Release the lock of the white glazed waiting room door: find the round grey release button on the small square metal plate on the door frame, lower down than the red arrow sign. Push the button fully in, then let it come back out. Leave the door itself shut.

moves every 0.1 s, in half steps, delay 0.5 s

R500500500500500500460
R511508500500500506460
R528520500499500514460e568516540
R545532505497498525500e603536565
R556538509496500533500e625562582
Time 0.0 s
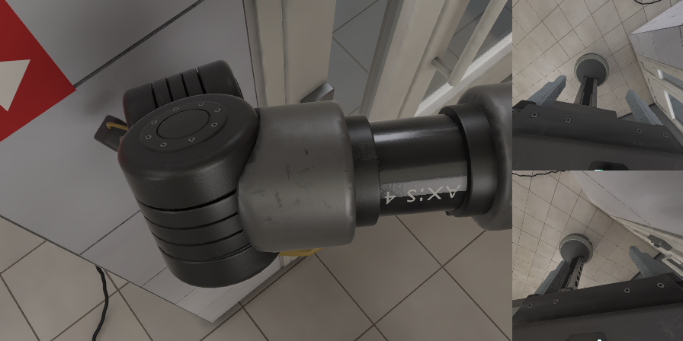C571 R484637284500600500512500599110e547571275 L480634169500600500512500599110e516560107

R554542515494502536500e631580578
R545544518494502536460e619594569
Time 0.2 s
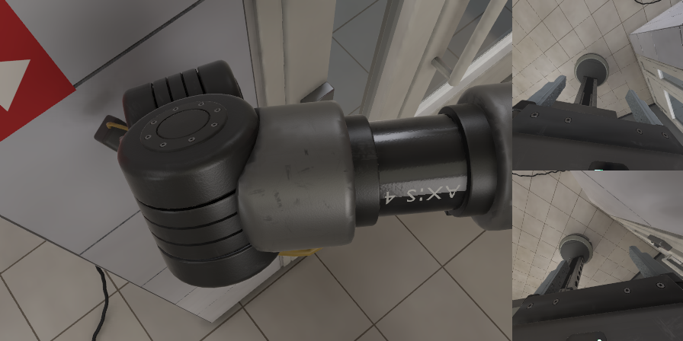C571 R484638284499600500512500599110e549572277 L480634169500600500512500599110e516560108

R536544517495502535460e608604560
R529540518497504535460e601604544
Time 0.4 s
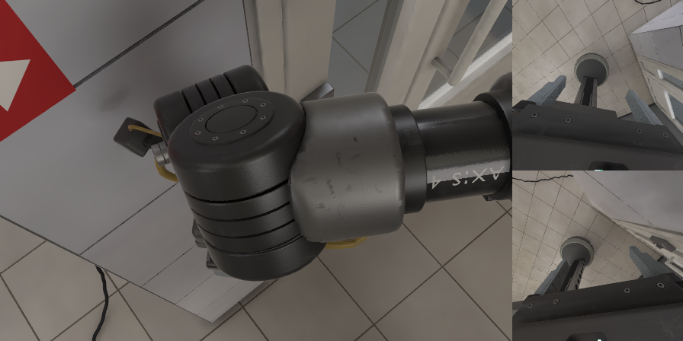C571 R488641285491600499512502599110e560575283 L479634169500600500512500599110e516560108

R528536522498504533460e598594524
R528534522498504533460e597582504
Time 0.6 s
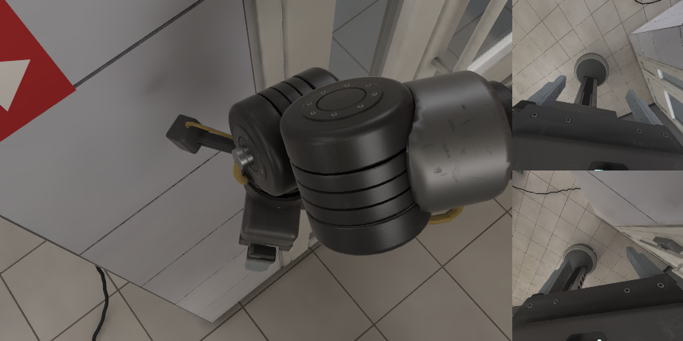C571 R495646286477597498512505599086e574584292 L480634169500600500512500599110e516560107

R526536526498506533472e598576492
R528534528497508535500e598580481
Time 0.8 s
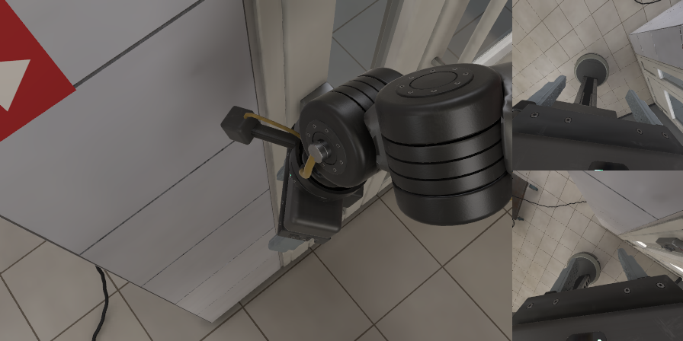C571 R499651288464593496512509599057e586595299 L480634169500600500512500599110e516560107

R525534529497510535500
R522532530497510535500
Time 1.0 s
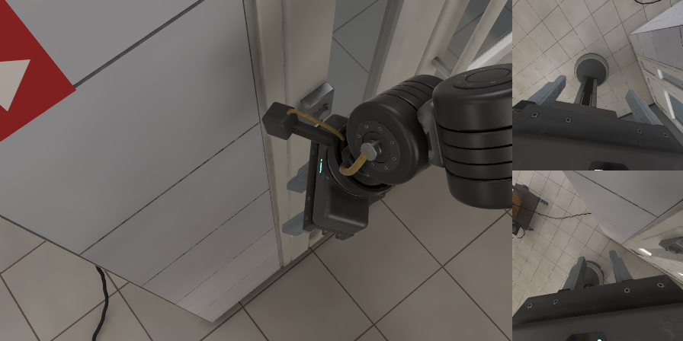C571 R501654290455589495512511599035e591601301 L480634169500600500512500599110e516560107

R522532532498510533500
R524530533498512533500
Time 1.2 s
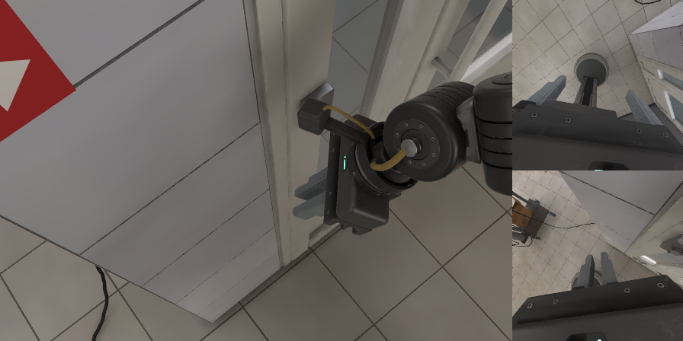C571 R504659293441581495512514598000e606614301 L480634169500600500512500599110e516560107

R526528532499514534500
R526524532499514534500
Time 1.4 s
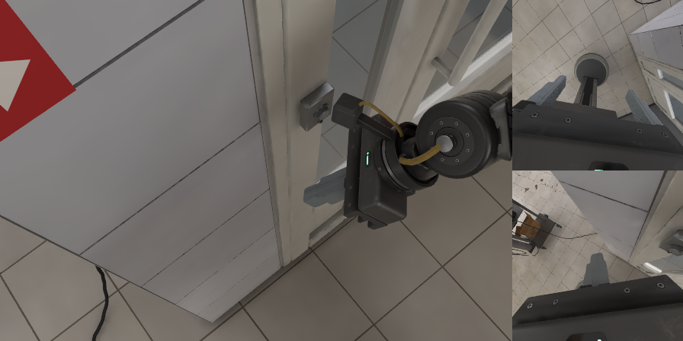C571 R507663297431572496513517598000e617623299 L480634169500600500512500599110e516560108

R527522534499516534500
R529518535502518533500
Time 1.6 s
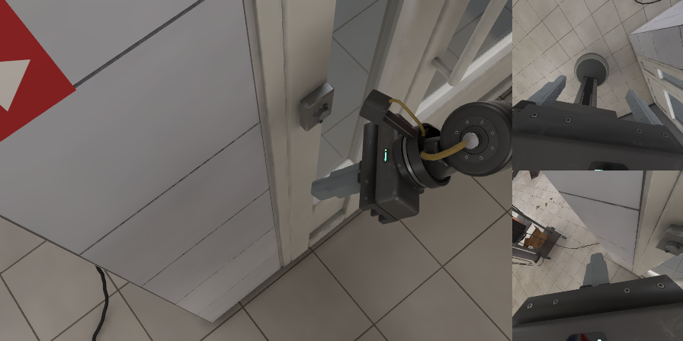C571 R508665299424565498514520597000e621627297 L480634169500600500512500599110e516560107

R532514534503518531500
R535512531503520529500
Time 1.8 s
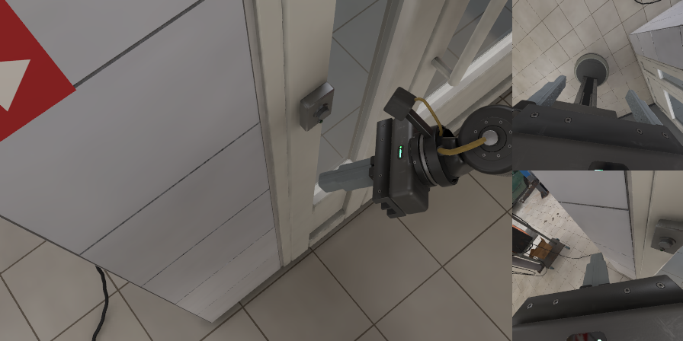C571 R511669304415552502516523596000e632640290 L480634169500600500512500599110e516560108

R527510524502520527500e529536449
R522508515503516520500e526428478
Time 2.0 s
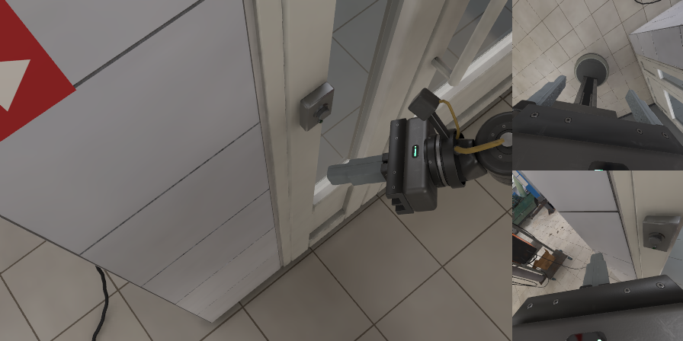C571 R514671307409540507518525595000e638650285 L480634169500600500512500599110e516560107

R524506516502516516500e519394495
R525504514502516516500e510454491
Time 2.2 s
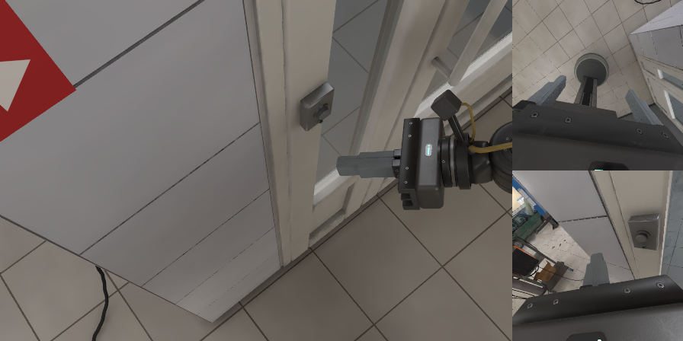C571 R518673311405529514522527594000e642660279 L480634169500600500512500599110e516560108

R526502515503520519500e506490490
R533504520503526520500e506498491
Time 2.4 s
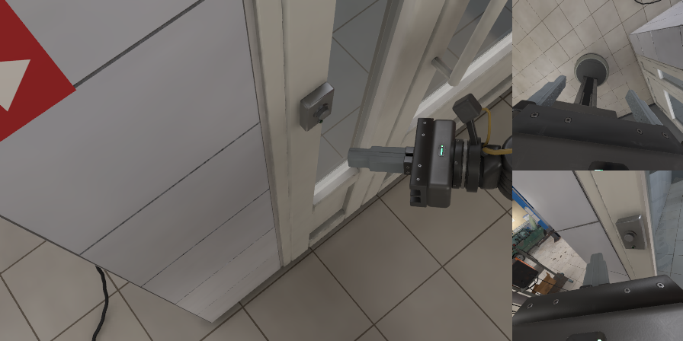C571 R521674314404519521526528592000e644666273 L480634169500600500512500599110e516560108

R534504518502526518500e505502493
R527502513501522513500e502512494
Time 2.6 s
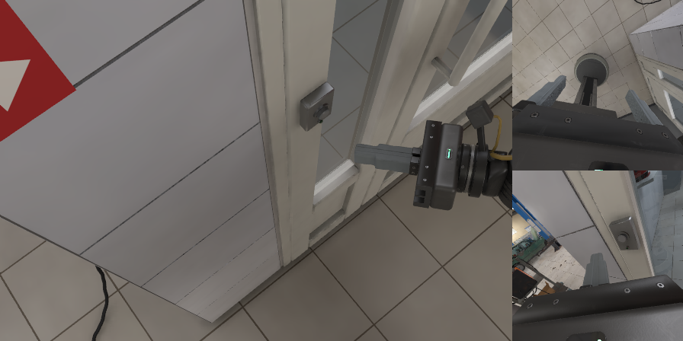C571 R523675315404515525528529591000e646659272 L480634169500600500512500599110e516560108

R515502506500514506500e499510497
R504500501e501504498
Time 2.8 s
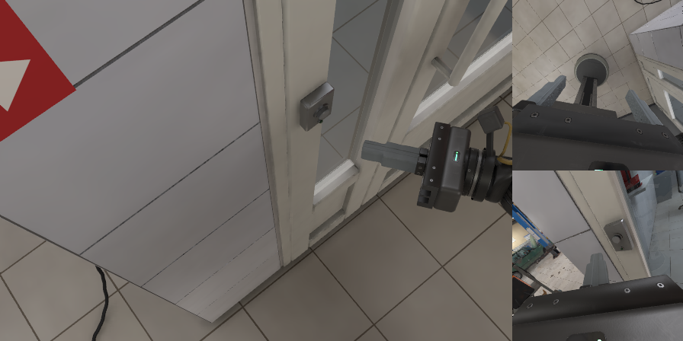C571 R525675317405508531532530590000e647653272 L480634169500600500512500599110e516560108

Re500500500
hold
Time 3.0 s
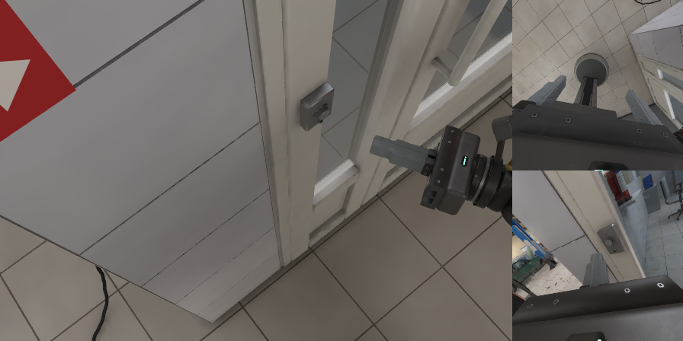C571 R530676319409500542540532586000e648652270 L480634169500600500512500599110e516560107

R497500501
R479504505502500501500e481500531
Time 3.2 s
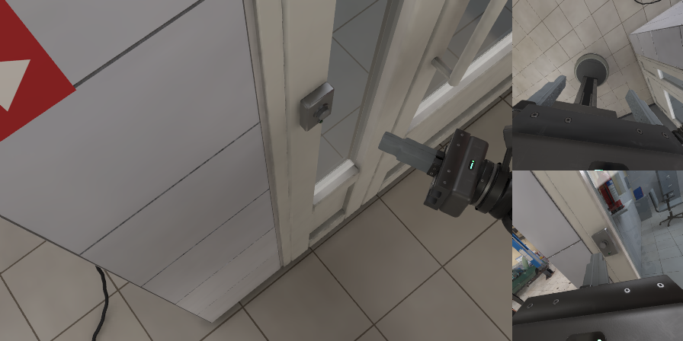C571 R532676320412498547544533584000e648653270 L480634169500600500512500599110e516560108

R454512512e463502561
R436518520
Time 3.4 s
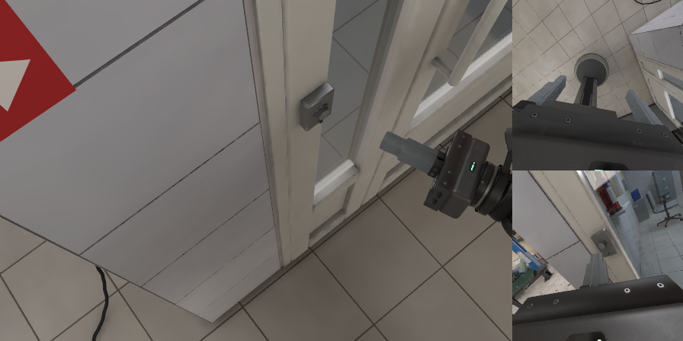C571 R532676320412498548545534583000e648653270 L480634169500600500512500599110e516560108

R431520528
R441516528
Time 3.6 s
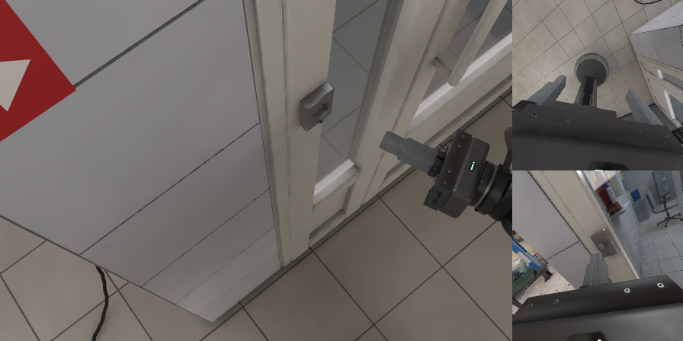C571 R532676321412498548544534583000e648653270 L480634169500600500512500599110e516560107

R456508524
R472502517
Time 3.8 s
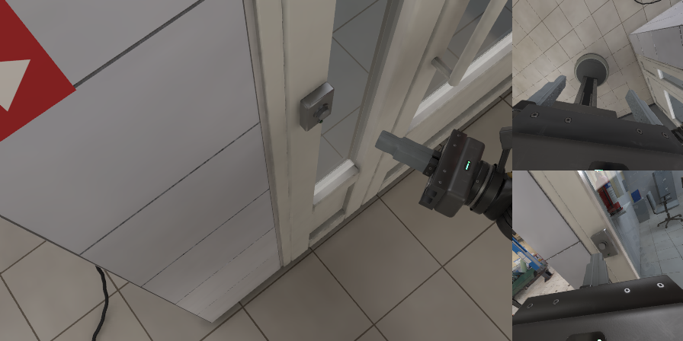C571 R527677321412497548544533583000e644653276 L480634169500600500512500599110e516560107

R483500515
R488500515
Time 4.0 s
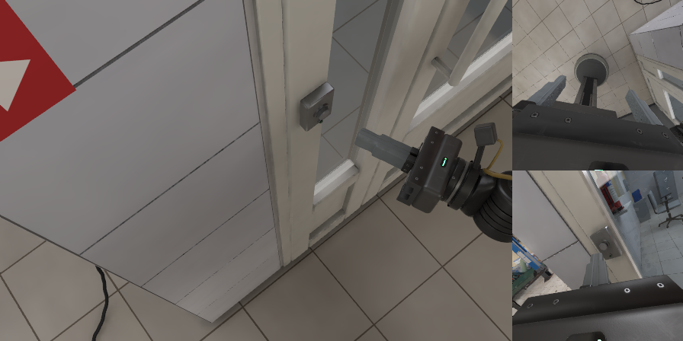C571 R520679325412497548544533583000e638657284 L480634169500600500512500599110e516560107

R489500513
R491500512
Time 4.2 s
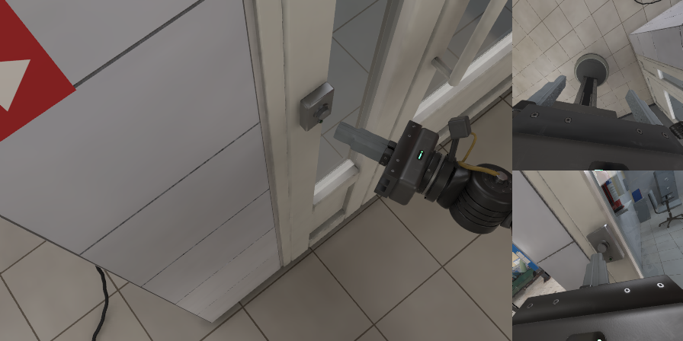C571 R515680328412497548544533583000e634659288 L480634169500600500512500599110e516560108

R492500510
hold
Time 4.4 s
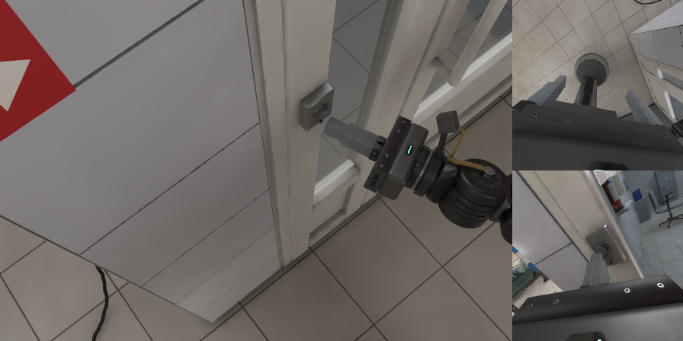C571 R513680329412497548544533583000e632659290 L480634169500600500512500599110e516560108

R494500509
hold
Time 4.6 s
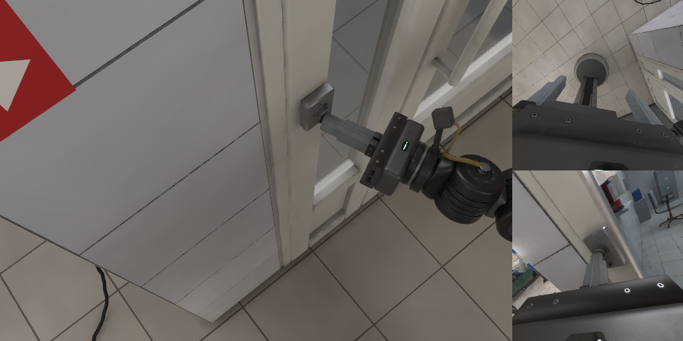C571 R512680330412497548544533583000e631659291 L480634169500600500512500599110e516560107

hold
R505500493
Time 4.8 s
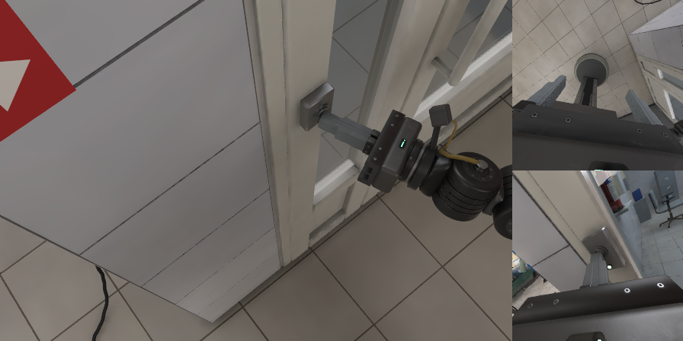C571 R511680331412497548544533583000e630659292 L480634169500600500512500599110e516560108

R519500480500502500540
R537500461500500500540
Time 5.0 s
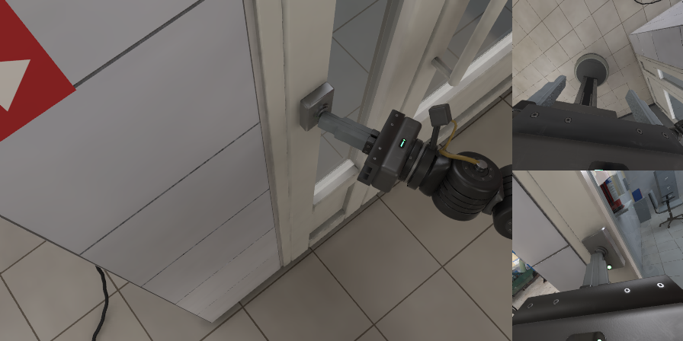C571 R511680331412497548544533583000e630659292 L480634169500600500512500599110e516560108

R553498448500500500540
R568498443500500500540
R571500444500500500540e554476433
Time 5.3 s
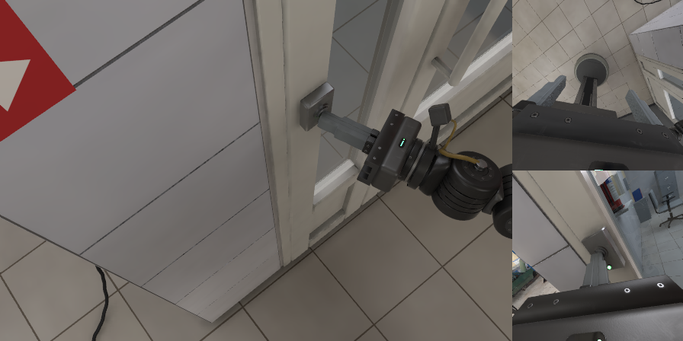C571 R511680331412497548544533583000e630659291 L480634169500600500512500599110e516560107

R563502456500500500540e540464449
R547500467500498500540e521458468
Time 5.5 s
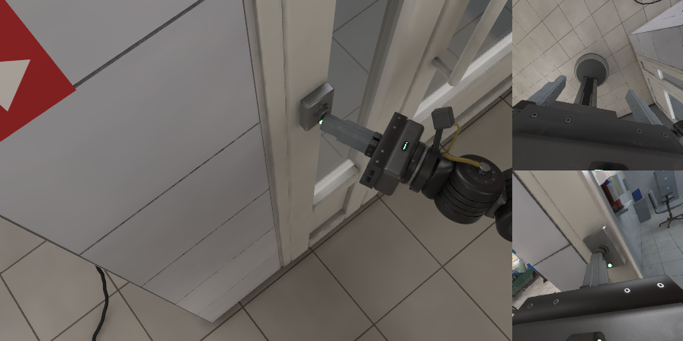C571 R514681328412498548545533583000e634659288 L480634169500600500512500599110e516560108

R532502478500498500540e511464483
R520502487500500500533e507476492
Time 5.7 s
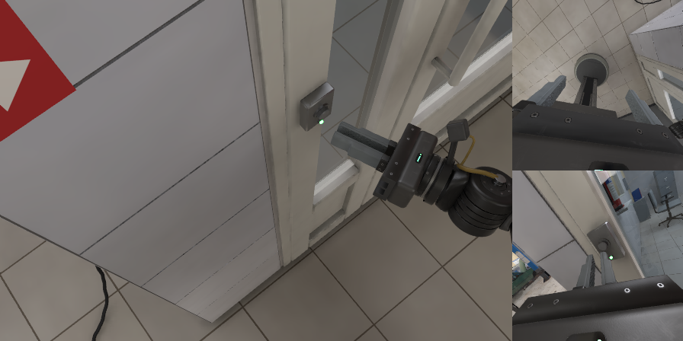C571 R520680323412498548545533583026e640658281 L480634169500600500512500599110e516560108

R509500493e503488499
hold
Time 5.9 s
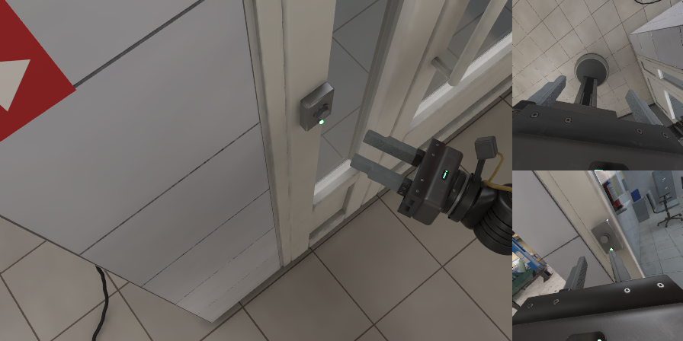C571 R526681318413498548545533583048e643656277 L480634169500600500512500599110e516560108

hold
R500500500
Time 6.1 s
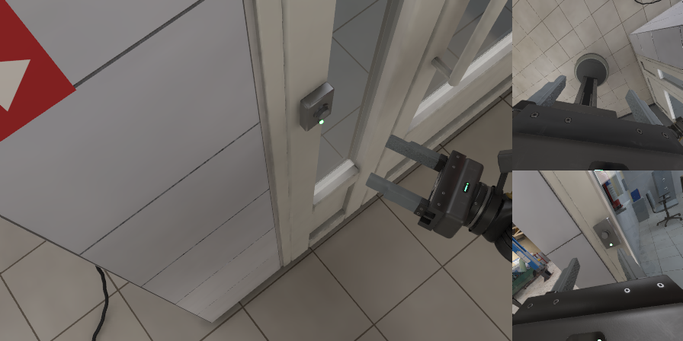C571 R533680314412498548545533583084e647650273 L480634169500600500512500599110e516560108

hold
hold
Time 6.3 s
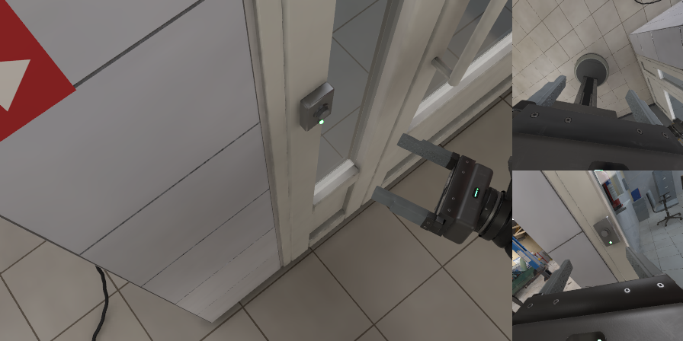C571 R534681313412498548545533583110e647648272 L480634169500600500512500599110e516561108

hold
hold
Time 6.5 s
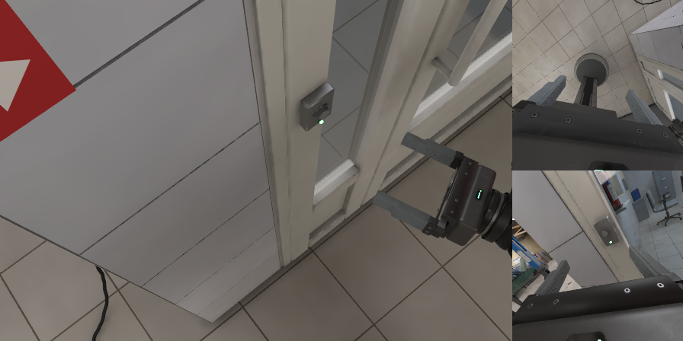C571 R535681312412498548545533583110e647648273 L480634169500600500512500599110e516560108

hold
hold
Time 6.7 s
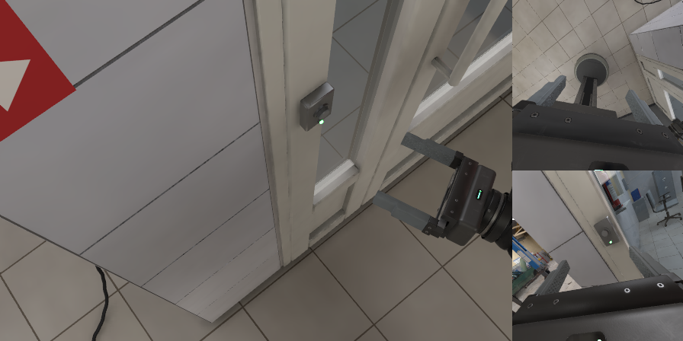C571 R534681312412498548545533583110e647648272 L480634169500600500512500599110e516560108

hold
hold
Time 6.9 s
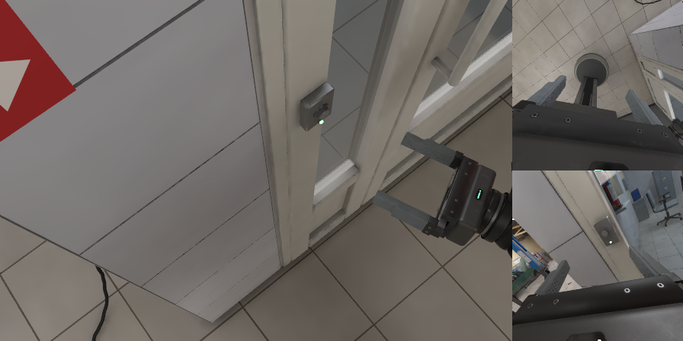C571 R535681312412498548545533583110e647648272 L480634169500600500512500599110e516560108

hold
hold
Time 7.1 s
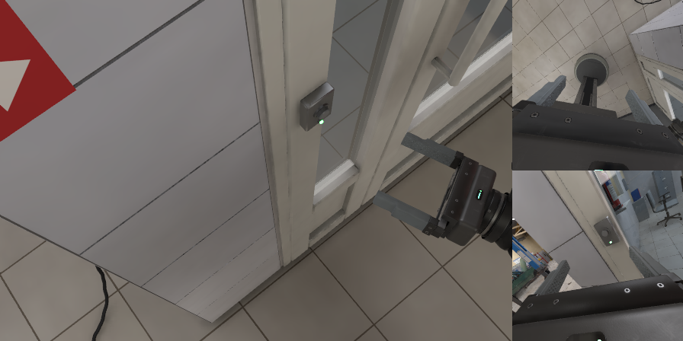C571 R535681312412498548545533583110e647648272 L480634169500600500512500599110e516560108

hold
hold
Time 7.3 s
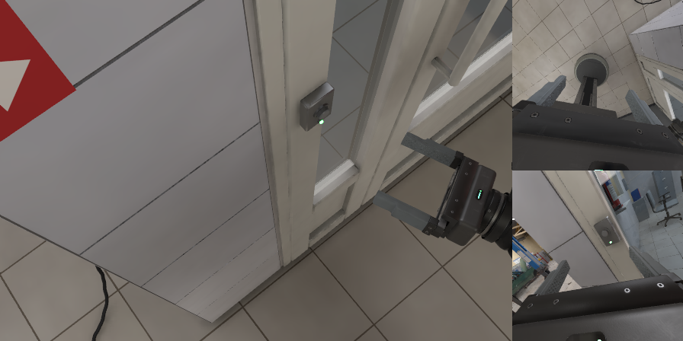C571 R535681312412498548545533583110e647648272 L480634169500600500512500599110e516560108

hold
hold
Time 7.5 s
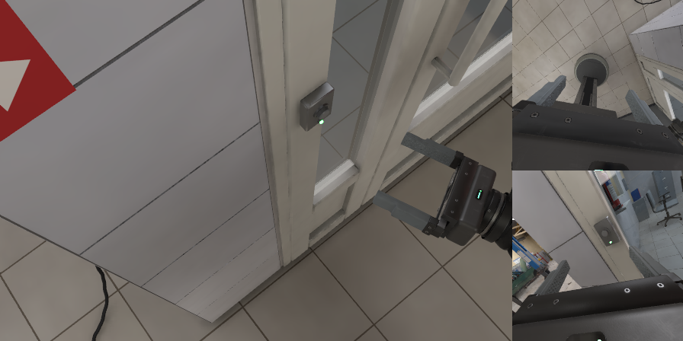C571 R535681312412498548545533583110e647648272 L480634169500600500512500599110e516560108

done
